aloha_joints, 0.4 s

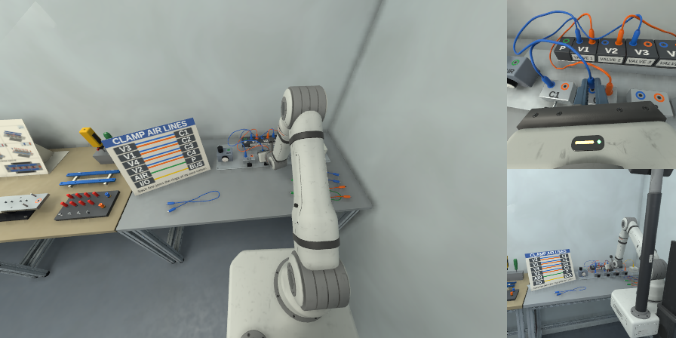R joints -2 48 115 -17 -42 5, 712 63 75, 82 22 -52, 26 -97 1, 12. Torso joints 528. Base. Camera 2 147 755, 65 -3 -76, -4 -100 0
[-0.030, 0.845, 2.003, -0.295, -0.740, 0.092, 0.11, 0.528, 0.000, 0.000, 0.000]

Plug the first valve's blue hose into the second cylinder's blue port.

[-0.030, 0.878, 1.991, -0.286, -0.766, 0.079, 0.00, 0.528, 0.000, 0.000, 0.000]
